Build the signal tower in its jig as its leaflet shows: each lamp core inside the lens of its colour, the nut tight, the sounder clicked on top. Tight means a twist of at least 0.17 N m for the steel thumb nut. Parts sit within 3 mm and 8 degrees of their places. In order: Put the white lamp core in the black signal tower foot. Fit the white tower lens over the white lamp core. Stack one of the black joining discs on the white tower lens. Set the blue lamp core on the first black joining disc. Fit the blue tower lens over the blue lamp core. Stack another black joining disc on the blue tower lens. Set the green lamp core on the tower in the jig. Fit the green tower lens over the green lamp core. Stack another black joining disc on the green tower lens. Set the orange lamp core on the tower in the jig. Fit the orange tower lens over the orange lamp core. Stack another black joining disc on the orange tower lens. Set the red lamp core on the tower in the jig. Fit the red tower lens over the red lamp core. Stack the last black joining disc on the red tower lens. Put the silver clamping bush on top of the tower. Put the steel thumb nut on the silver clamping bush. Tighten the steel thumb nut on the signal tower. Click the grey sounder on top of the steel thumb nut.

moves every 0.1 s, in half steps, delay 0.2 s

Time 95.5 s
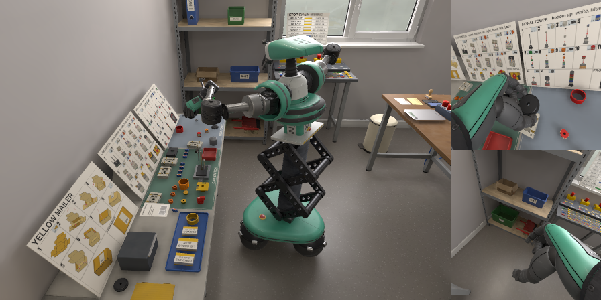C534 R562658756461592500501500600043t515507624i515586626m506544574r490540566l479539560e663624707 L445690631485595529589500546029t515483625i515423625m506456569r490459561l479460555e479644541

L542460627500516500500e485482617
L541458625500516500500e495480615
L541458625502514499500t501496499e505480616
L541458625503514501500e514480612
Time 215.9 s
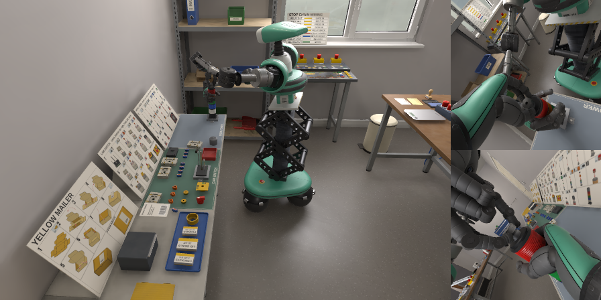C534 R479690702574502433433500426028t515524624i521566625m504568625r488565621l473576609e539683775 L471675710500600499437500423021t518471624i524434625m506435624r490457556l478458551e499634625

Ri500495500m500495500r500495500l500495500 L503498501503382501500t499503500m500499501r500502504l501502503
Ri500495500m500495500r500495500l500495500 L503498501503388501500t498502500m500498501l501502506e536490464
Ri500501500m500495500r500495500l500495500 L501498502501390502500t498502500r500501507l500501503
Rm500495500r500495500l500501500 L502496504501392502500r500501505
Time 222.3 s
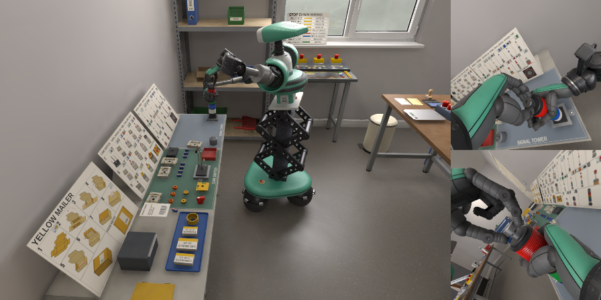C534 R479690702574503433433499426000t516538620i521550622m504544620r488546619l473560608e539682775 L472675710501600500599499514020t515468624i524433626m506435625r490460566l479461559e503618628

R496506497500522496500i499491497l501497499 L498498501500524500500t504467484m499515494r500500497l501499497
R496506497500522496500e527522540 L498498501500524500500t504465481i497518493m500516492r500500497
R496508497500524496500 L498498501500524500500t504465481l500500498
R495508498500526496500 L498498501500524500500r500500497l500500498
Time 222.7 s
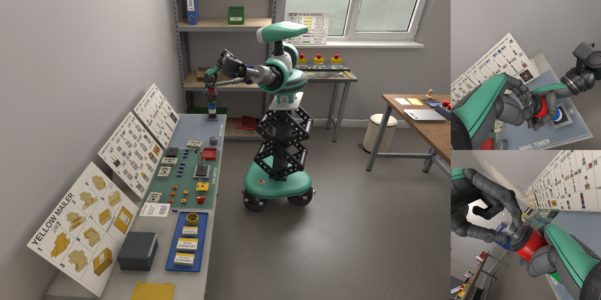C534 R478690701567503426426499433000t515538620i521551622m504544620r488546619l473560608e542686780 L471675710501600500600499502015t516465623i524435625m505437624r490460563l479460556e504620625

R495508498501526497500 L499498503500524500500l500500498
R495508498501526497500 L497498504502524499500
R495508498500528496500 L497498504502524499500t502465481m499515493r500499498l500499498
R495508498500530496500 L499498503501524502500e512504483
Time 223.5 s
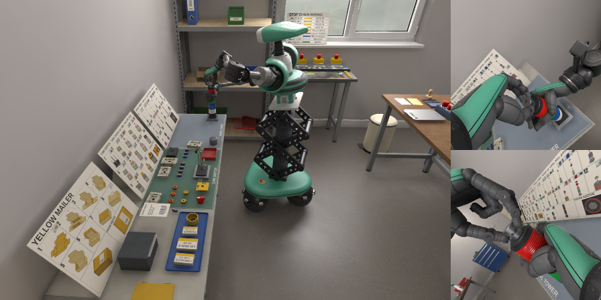C534 R476690700545502411411499455000t515538620i521552623m504544620r488547619l474560607e551693789 L471675710501600500595499470014t518465623i522434625m505437624r490460557l478459552e507624617

R493508499500530496500 L499498503500524500500t500465481i499519493r499499499
R493508499501530497500i498490496l500496500 L499498503500526500500
R493506499499530498500i497493498e523506524 L499498503502526499500
R495506498498530496500i497491497 L499498503503524501500
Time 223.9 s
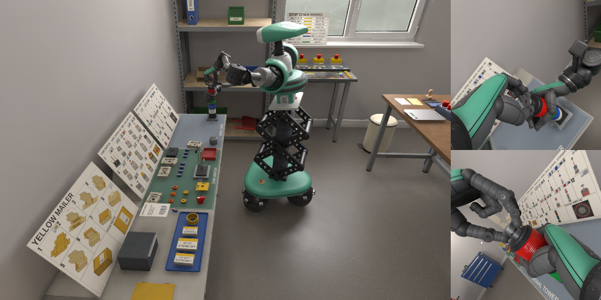C534 R474690699532502405405499468000t515538620i523550622m504544620r488547619l473560608e555695792 L471675710501600499590499455014t518465623i523434625m505438624r490459557l478458551e509626614

R495506498498530496500i499488495l501495499 L499498503503524501500t499466482i497518494r500499499
R496506500498528496500 L500498504500526500500
R496506500500528496500 L499498503500526500500
R493506499500528496500i497492497 L500498504500524500500t502468483m500513494r500499500
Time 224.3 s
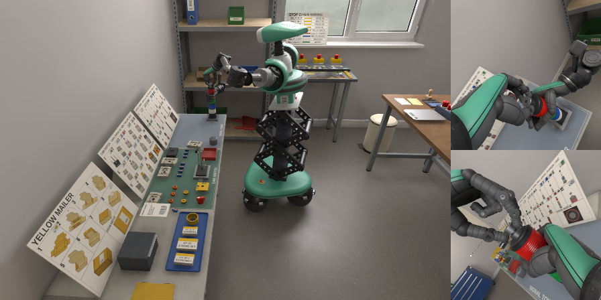C534 R472690699517502402402499483000t515538620i521552623m504544620r488547619l472560608e559696795 L471675710501600500581499442014t517465623i525435625m505438624r490458556l478458551e510628612

R492506497498530496500 L500498504500524500500t502469484m500512495
R494506496498530496500t501523492i497491497 L502498504502524499500
R494506496500530496500i498487495 L502498504502526499500t502470485i497518494m501511495
R495506498500530496500 L502498504502526499500
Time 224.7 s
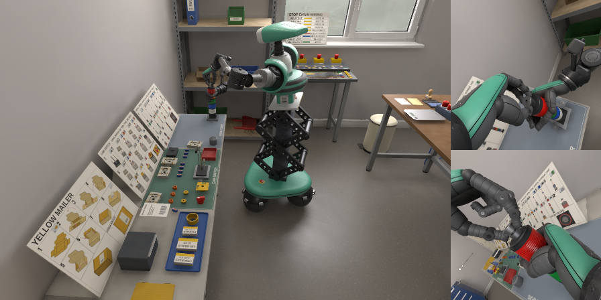C534 R471690699506502400400499494000t515537620i522551622m504544620r488547619l473559608e560695798 L471675709501600499572499431013t514464623i525434625m505439623r490457556l478458551e511630610

R494506501500528496500t502522492i499485494e448404540 L503498505500526500500t500471486i497517494m501509496
R494508501499526494500 L504498504501524502500t498472486m501508496
R494508501499528494500 L504500504501524502500t497472487
R494510501498528492500 L503500505502526499500
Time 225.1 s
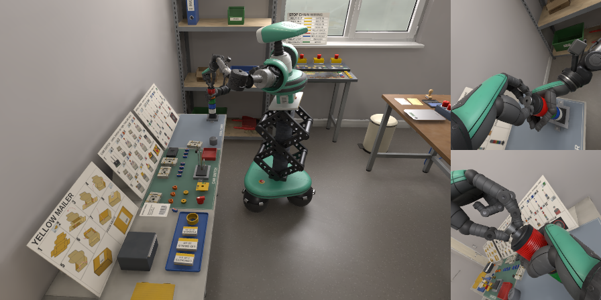C534 R469690699490500400401497510000t514538620i519552623m504544620r488547619l472559608e556686805 L471675709501600500560499420013t517464623i525434625m505440623r490457556l478458551e512631609

R494510501500528491500 L503498505501526497500t506473488i497522493m501509497e499494503
R493508499500526491500i502485493 L506498504499526498500t513479491i497518495m500509497
R491506500499526494500 L507498501500526500500t513484493i497515495m500508497
R492506502497526495500i501488495l499496499 L507498501500526500500t513486495i497513496m499507497
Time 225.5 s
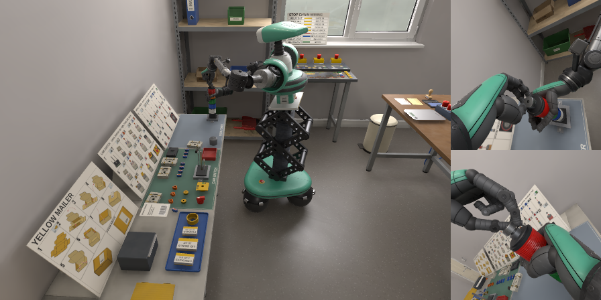C534 R468690699474500403404498526000t515537620i517551622m504544620r488546619l473559608e551678806 L470675710501600500545500411000t504453618i524436624m506443622r490457556l478458551e512632609

R490504503497526495500i497497500 L508500503500524500500t512491498i499510497m499504499
R490504503498526496500t501524491i496499501 L508500503499524498500t511496500i499507498m500501500
R490504503498528496500i497495498 L507500501499524498500t511500502i500506499m500500501
R490504503497528495500i498487494l500497500e486506478 L507500501499526498500t510501502i500504499m500498501
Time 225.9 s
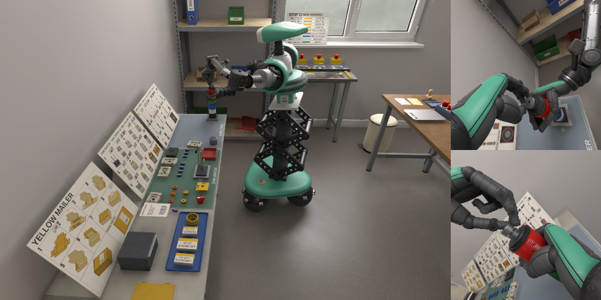C534 R467691700462501407407499538000t516536621i524548621m504543620r488546619l473558607e549677804 L470674710500600500532500405000t505454619i523437625m506444623r490457556l478458551e511632610

R488504504497528495500i499485493 L507502501501526497500t510502502i500504499m500497501
R488504504497528495500i499488495 L509502500501524497500t509503502i500503499r500501502l501501501
R489504505497530495500i498490496 L509502500499524498500t509503502r500501503l501501502
R489502505497530495500i497493498 L509502500499524498500t509503502i499503500m500499501r500501504l501502503
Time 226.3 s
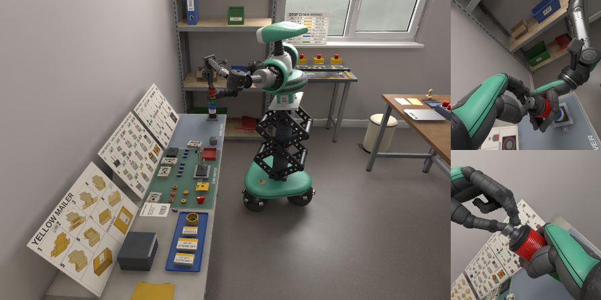C534 R466690701450501413413498550000t515536621i521551623m504543620r488546619l472559608e548678802 L470674710500600500516500401004t506458622i524436626m506443624r490457556l478458551e510633611

R491504505497530495500i498491496 L506502499499524498500i499503500m500499501r500501504l500501503
R492504506496530493500i499488495l501496499 L504502500500524500500t507499500m500499500r500501503l500501503
R494504505496528493500 L504502500500524500500i500503499r500501503
R494504505496528493500 L504502500499524498500l501500502
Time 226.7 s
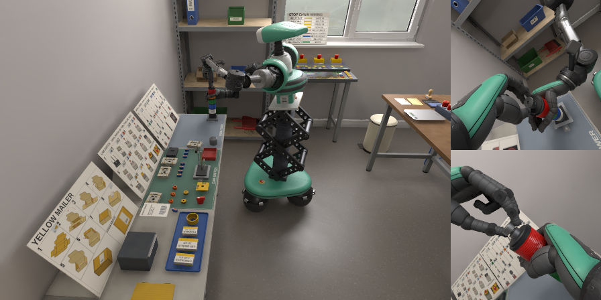C534 R464691702437500423423498563000t515537620i521552623m504544620r488546619l472559608e547681797 L470674710500600500498500400013t508465624i524435626m506440625r490458560l479460554e508633613

R494504505496526496500 L504502500499524498500t505498500r500500502
R495504507496526496500 L504502500499524498500t504497500
R496502506496528496500e505532462 L504502500499526498500t503493499i499504499m500502500r500500499e489494514
R496504504495528494500 L504502500499524498500t502491498r500500497l500500498
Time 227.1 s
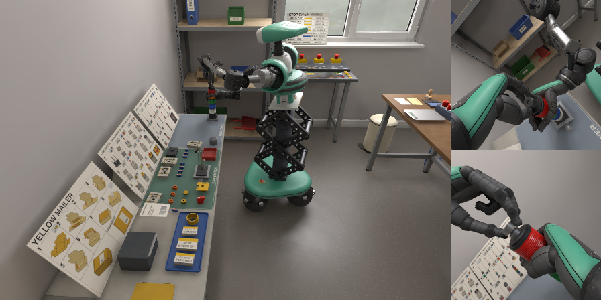C534 R463691703427501432432498573000t515538620i521551622m504544620r488546619l472559608e546684792 L470674710500600500484500401015t510466624i524434626m506439625r490459563l479460557e506634615

R494502505496528496500 L504500500500524500500t502493498m501501500
R496502504497522495500 L504500500500518500500t503495499i500504499
Ri500491496l501496499 Lt503496499
Lt503496499i500503499m500501499
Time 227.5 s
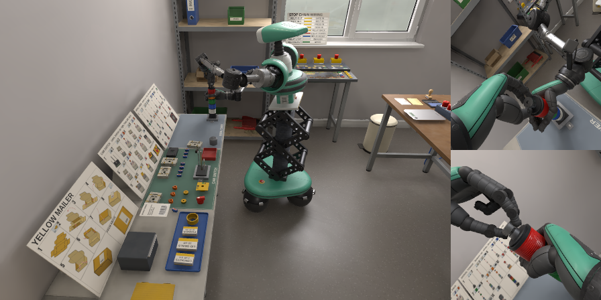C534 R462691704418501443443499582000t515537620i520550622m504544620r488546619l472559608e546688786 L470674710500600500469500405014t510466624i524434626m506440625r490459562l479460556e504633618

Lr500500501l500500501
Ri498493498l501497500 Lr500500502
R498502501496508497500 L504502498499504498500t501491498i499503499m500503499r500500501
R496502502496512497500 L504502498499512498500t500487496i499505499m500505498r500499498l500500499
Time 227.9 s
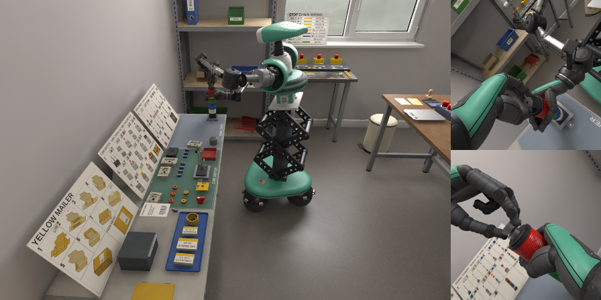C534 R461691705415501448448499585000t515537620i522549622m504544620r488546619l473559607e546689785 L470674710500600500463500407016t511467624i524435626m506438625r490459561l479460555e503633619

R497502504495518498500i499489495 L504500500499518498500t500485495i499506499l501499498
R496502504495520498500i500487494 L504500500499522498500t501486496m500506498r500500497
R496502504496520497500 L504500500500520500500t501488497r500499497l501499498
Ri499491497 Lt501489497i500505499m500504499l500500498
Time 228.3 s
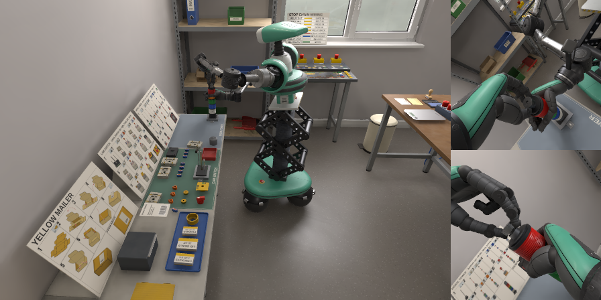C534 R461691706412501452452499588000t515537620i520551623m504544620r488546619l473560608e546690783 L470675710500600500458500409015t510466624i524435626m506438625r490459560l478460555e503633620

R498502501496510497500i497496499 L504500500t502491498i500504499m500503499r500499498l500500498
L504500498499502498500t503493498i500503499m500502499l500499499
Ri498490496 Lt503494498m500502499r499500500
Ri498488495 Lt503496499m500501499r499500502l500500501
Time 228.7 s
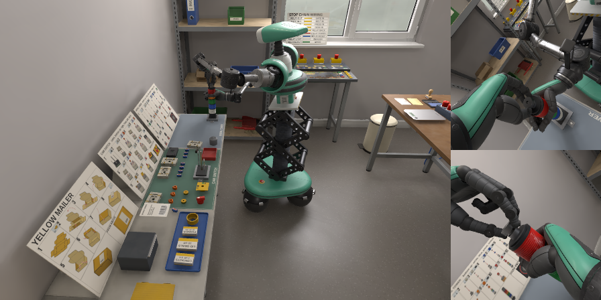C534 R461691706410501457457499590000t516537620i522551623m504544620r488546619l473560608e546691780 L470674710500600500450500413014t510466624i525435626m506439625r490458557l479459552e501633622

L504502500499510498500r500501503l500501503
L504500498499524498500t501491498i499504499m500503499
Ri500488495 L504500498500538500500t500486496i499505499m500504499r500500499l501500500
L502500499500548500500t500485495l500500498e480498537
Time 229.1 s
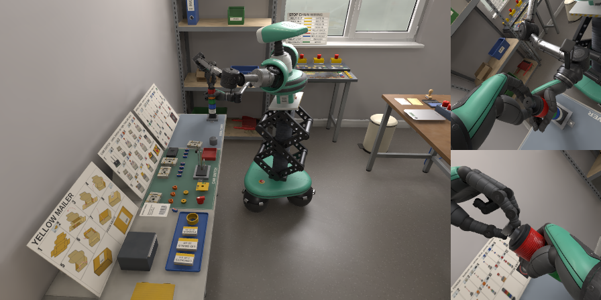C534 R461691706409501458458499591000t516537620i520551622m504544620r488546619l473559608e546691780 L470675710500600500448500414016t511467624i525435626m506438625r490458559l478459553e501633622

R498502501 L504500500499554498500t500487496r500499497l500499498
L504502498499556498500t501490497l500499498
L504500498499556498500t502492498m501502499r500499498e481494547
L504500496499556498500t503493499i499505499m501500500
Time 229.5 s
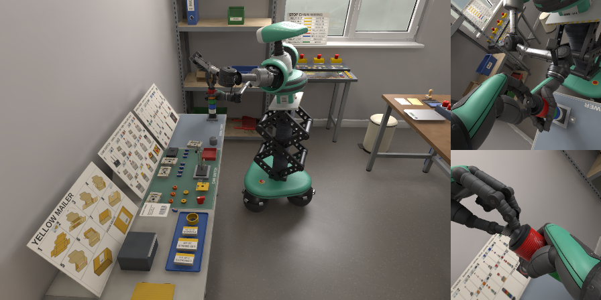C534 R461691706409501458458499591000t515536621i519550622m504544620r488546619l473559608e546691780 L470675710500600500426500433013t509464624i525434626m506440625r490458558l478459553e497633629

L504500496499552498500t502494499r499500500
Rl500497499 L503502496498542501500t502494499i499504499r500500501l501501501
R498502501496506496500 L503502496498528501500t502494498r500501502l501501502
Lt502495499m500501500r500501503l501501503
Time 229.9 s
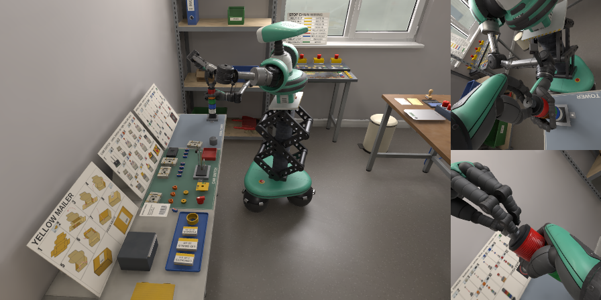C534 R461691706409501458458499591000t515536621i519550622m504544620r488546619l473559608e546690779 L470675710500600501408501460015t511467625i524434626m506439625r490457556l478458551e494633638

Lt503496499r500501503l500501503
Lt502495499r500501503
Li500503499l500501502
Rt502522492i501491496r500499500l499498500 Lt501496500i500502500r500500501l500500501
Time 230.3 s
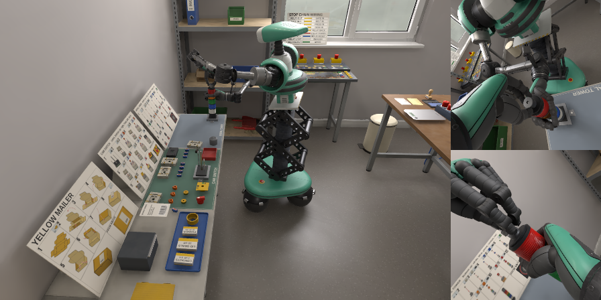C534 R461691706409501458458499591000t515536621i519550622m504544620r488546619l473559607e546690779 L470675711500600501403500475016t512468625i524435626m506440625r490458559l479459554e493633641

R499502503t501521493i501492497r500500501 Lt500499500i500501500r500500499l500500499
R499500503t501520493i501493497 Lt500501500i500499500m500500499
Rt501519494i500494499m500500501r500499499l499497500 Li500498500m500500499
Ri500495499 L499500498t501501500i500497500m500499500
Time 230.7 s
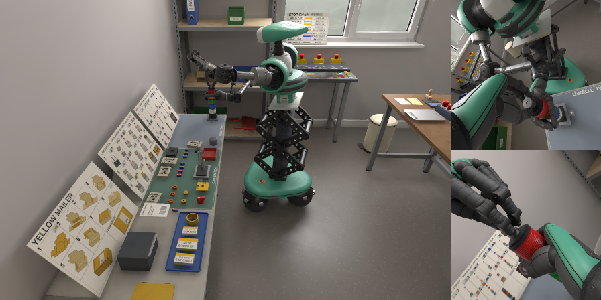C534 R461691706409501458458499591000t515536621i521550622m504544620r488547620l472560607e546690779 L471675710500600501403500476017t511469625i524435626m506438626r490459561l478460556e493633641

Rt501518494m500501500l500496500 Li500499500
Rt501513497i499495498r500499500l500497500 Lt501502500i500498500m500498500
Rt500503499i499498499m500500499r500500501l500499500 Lt501503499i500499500m500498499
R500498500t500499500i500500499m500500501r500501501l500501500
Ri500501500m500501501r500502500 Lt502505500i500498500m500496500r500500502l501500502
R502496499i500500499m500501500r500501500 L500498500t502503500i499499499m500497500r500500504l500500503
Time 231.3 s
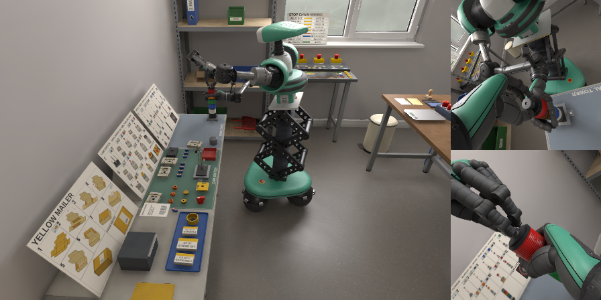C534 R461691707409501458458499591000t515534622i521553623m504544620r488547620l472560608e546690779 L471675710500600500403500476024t512472625i524432626m506435625r490459560l478460555e493633641

Rt500502499i500501500m500502500r500501500l500501500 L500492500t502504500i499497499m500496500r500500504
R502496499t500500499i500502500m500503500r500503500l500503499 L502478499i500498500r500501503l500500502
R502494499t500493501i500511501m499514502r499513501l499508500 L502446499t501503500i500497500m500497500r500500502
Rt500495502i500509502m499513503r500513501l500505500 L501424497500496500500t501503500i500498500m500497500r500500502l501500501e506468504
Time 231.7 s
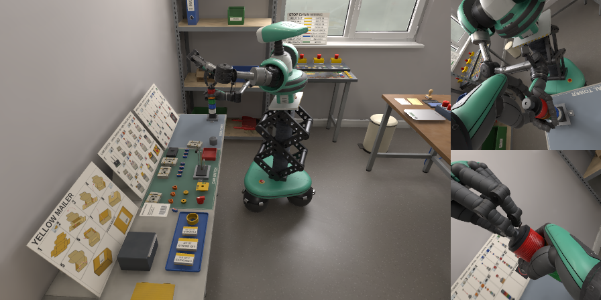C534 R461691707409501460460501591004t515531622i522554623m504545621r488549620l472562608e546691779 L470674710500600500403500476030t514476625i524431625m506431625r490459563l478460557e493633641

R503496501t501487503i500514502m500516503r500514501l500508500 L498428487500482500500t501502500
R501498502t501491502i500506501m500511502r500510501l501504501 L495452476499466498500t501502500i500498500m500498500l500500501
R501496502500498500500t501486501i499508500m500513501r500512501l501506501 L490488462499450498500t500501500l500501501
R502498499500494500500t500495500i499502500m500507501r500506500l501502501 L490516454500440500500t500502500i500498500m500498500
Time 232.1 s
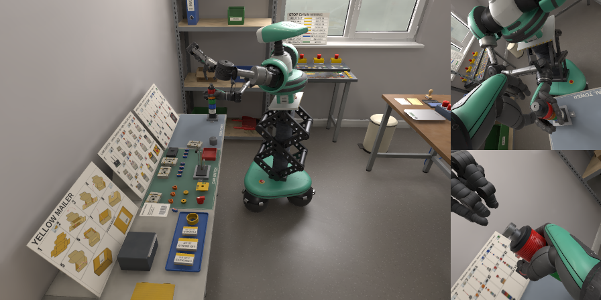C534 R461690707408501460460501592023t515524623i522565625m504560624r488562621l471569608e546691779 L470662709500600501404500471037t515479624i524428625m506428625r490460566l479460558e494628641

R506498499500486500500t500493500i500506500m500509501r500508500l501506500 L488532450500436500500t500501500e535520410
R509500500500482500500t500499500l500504500 L489534452500434500500t500502500m500498500e542520414
R511500504500480500500t500497500i500507500m500507500r500507500l500506500 L490534454500434500500t500501500i500499500e546520418
R510500502500480500500l500504500 L490536454500436500500t500502500i500499500e550524421
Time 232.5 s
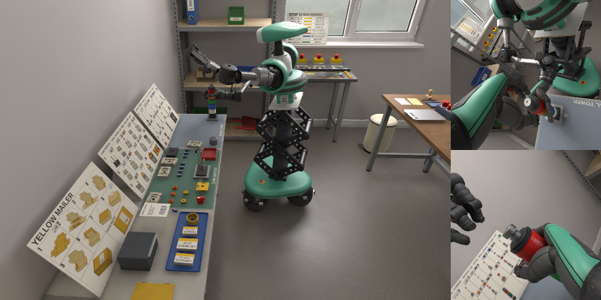C534 R461690707409501458458501591043t515514624i521572625m504571625r487572622l472574609e546691781 L468662702500600500419500442040t515480624i524426625m506426625r490460566l478461559e499630627

R510498502500478500500t500497500i500506500m500505500r500505500l500505500 L489534452500436500500t500501500i500499500e553524428
R511500504500476500500m500504500r500504500l500504500 L489536452500436500500t500501500i500499500m500499500e556526434
R516500510500470500500t500497500i500505500m500505500r500505500l500505500 L490534454501436502500t500501500i500499500e559524439
R523500520500464500500t500499500m500504500 L490534454501436502500t500502500i500498500m500498500
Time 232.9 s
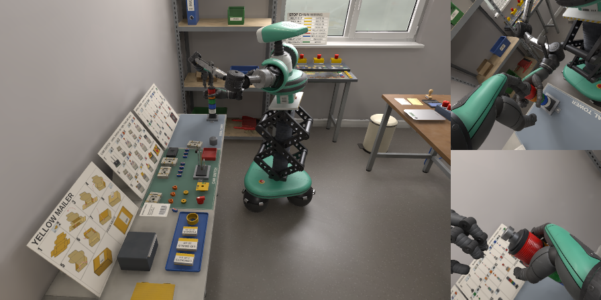C534 R464690706417501444444501583054t515511624i521579625m504579625r487580621l473582609e548689789 L466670691501600500458500409043t515482624i524425625m506424625r490460566l478461559e509635612

R535496538500460500500t500498500i500504500m500505500r500504500 L490534454501436502500
R547498562500460500500i500503500r500503500l500503500e558458610 L492536453500436500500
R561498590500466500500t500498500i500503500r500503500l500501500e584452617 L493534454500436500500i500499500
R571498610500476500500l500501500e606452612 L495532455500436500500t500501500i500499500m500499500
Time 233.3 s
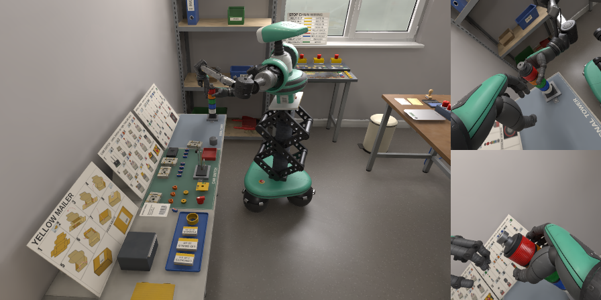C534 R469689709432501426426501568061t515508624i521584625m504585625r487585622l473587609e553684803 L463677681500600500502500400046t515484624i524423625m506423625r490460566l478461559e521640600

R576496619501486502500l500501500e623456597 L500530455500436500500
R575498612e624460576 L503532456500436500500t500502500i500498500m500498500
R562500596e610464554 L503532456500436500500
R545500571 L503532456500436500500t500502500m500498500
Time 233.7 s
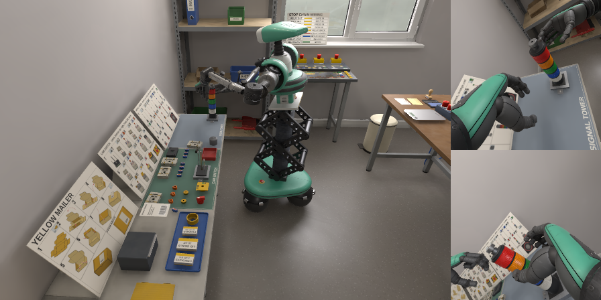C534 R483689729446501416416501554066t515506624i521587625m504587625r487588622l472589609e572675824 L462684672501600500545500411048t515484624i524422625m506422625r490460566l478461559e532645593

R523500537 L504532455500434500500
L507532456498434501500t500502500i500499500
L510532457498436501500e538512494
L511532459500436500500i500498500m500499500e530516496
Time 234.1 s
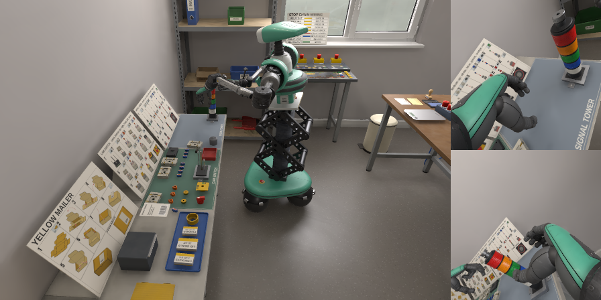C534 R493689743447501415415500553066t515506624i521587625m504587625r487588622l472590609e590669832 L463691663501600501579500439052t515486624i524420625m506420625r490460566l478461559e543649590

L512530458500436500500
L515530459500434500500t500501500i500498500m500498500
L517530458499434498500
L518530460499436498500t500502500m500498500
